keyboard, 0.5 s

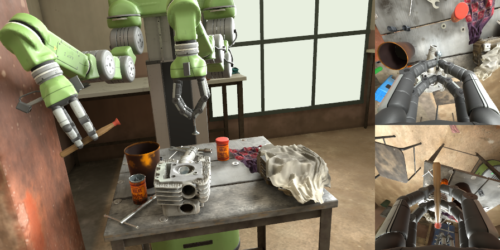R -254 201 619, 36 93 -7, -32 19 93, 7, tips 18 -12 146, 18 11 146, -18 11 145, -18 -12 145. L -4 192 738, 0 100 0, 99 -1 -11, 0, tips 19 7 146, 18 -9 146, -18 -6 146, -18 4 146. Base. Camera 398, -3 29 96, 100 9 0

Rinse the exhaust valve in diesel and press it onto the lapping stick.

R> x7 L> a30 w3
